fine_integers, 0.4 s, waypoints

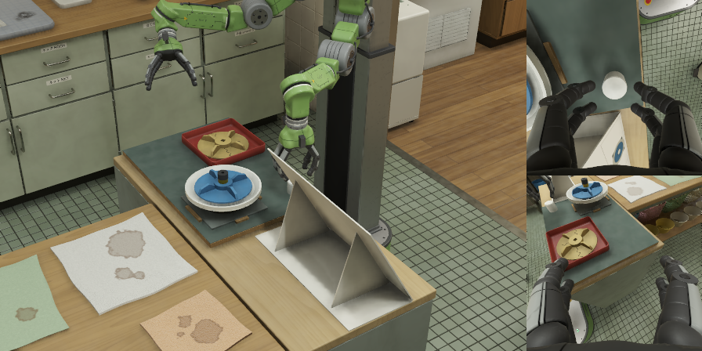R 516 -146 155, 36 72 -59, 88 -48 -5, 126, tips 18 -74 147, 18 74 147, -18 74 147, -18 -74 147. L 434 419 92, 0 0 -100, -97 24 0, 54, tips 18 35 147, 18 -35 147, -18 -35 147, -18 35 147. Base. Camera 1585 1969 1353, -47 -69 -55, -83 56 0
51607,-14619,15501,-20993,-12137,-10267,12610,1842,-7384,14667,1842,7365,14673,-1842,7365,14673,-1842,-7366,14673,43441,41870,9154,19308,-24759,-9,5405,1834,3512,14672,1842,-3493,14685,-1842,-3516,14676,-1842,3463,14662,0,0,0

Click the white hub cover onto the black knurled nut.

51611,-14623,15503,-20985,-12140,-10288,12610,1842,-7381,14669,1842,7362,14675,-1842,7362,14675,-1842,-7362,14674,43447,41814,8440,19330,-24777,7,4760,1834,3112,14672,1842,-3093,14685,-1842,-3116,14676,-1842,3063,14663,15,-10,0
